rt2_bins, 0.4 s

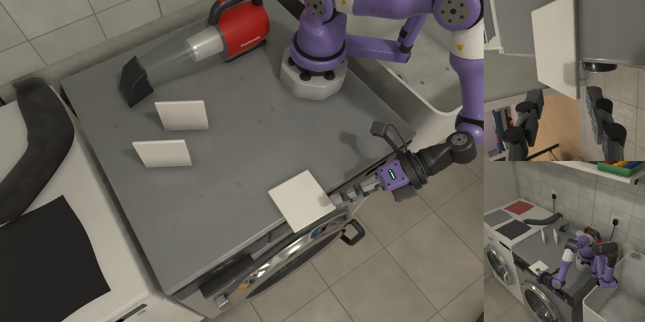R 311 90 26, 38 -76 -53, -37 40 -84, 38. Camera 573 -28 615, -45 -12 -88, -22 98 -2

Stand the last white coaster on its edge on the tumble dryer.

0 137 111 116 128 128 128 136
